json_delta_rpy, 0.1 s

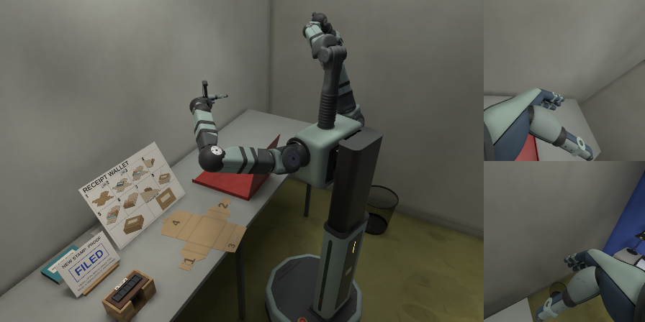R 392 -447 607, 49 -37 -79, -62 -79 -2, 81, tips 13 -10 103, 18 89 104, 3 90 105, -11 90 102. L 501 181 482, 1 -99 -10, -94 -4 34, 81, tips 13 10 103, 18 -89 104, 3 -89 105, -11 -90 102. Base. Camera -611 1005 1061, 63 -54 -56, -66 -75 -3

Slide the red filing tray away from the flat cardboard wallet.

{"right": {"position": {"x": 0.2, "y": 0.4, "z": 0.1}}, "left": {"position": {"x": 0.4, "y": 0.1, "z": -0.1}}, "base": {"forward": 3.1, "left": 0.0, "turn_left": -0.5}}
